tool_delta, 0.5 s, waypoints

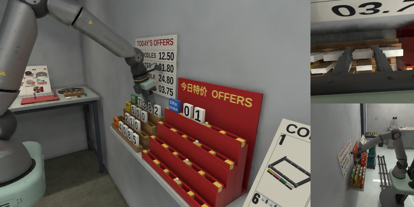R -20 242 806, 29 94 18, 54 0 -84, 44. Base. Camera 408, 0 28 96, 100 0 0

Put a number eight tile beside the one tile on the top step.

R500500500499500501482 B500500500
